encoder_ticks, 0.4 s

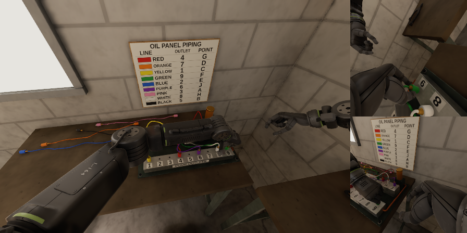R joints 61 82 -64 84 130 -61 -16, 490 -401 177, -17 56 -81, 96 28 0, 17, tips 12 19 104, 13 60 105, 6 37 62, -8 34 55, -18 33 50. L joints 71 -10 -87 68 61 -49 -10, 485 -248 69, 28 1 -96, -6 100 0, 2, tips 12 -29 104, 13 -50 105, 5 -37 54, -8 -34 49, -18 -34 44. Torso joints 743. Base. Head 0 42. Camera 137 -3 570, 74 0 -67, 0 -100 0
2746,2984,1318,3007,3532,1359,1868,17,12,19,104,13,60,105,6,37,62,-8,34,55,-18,33,50,2861,1934,1054,2823,2744,1486,1929,2,12,-29,104,13,-50,105,5,-37,54,-8,-34,49,-18,-34,44,743,0,0,2048,2049,2526

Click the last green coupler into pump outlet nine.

2747,2980,1318,3002,3530,1358,1868,17,12,19,104,13,60,105,6,37,62,-8,34,55,-17,33,49,2857,1933,1054,2809,2750,1492,1914,0,14,-47,97,17,-28,96,5,-38,53,-8,-35,48,-18,-35,42,743,0,0,2048,2048,2526
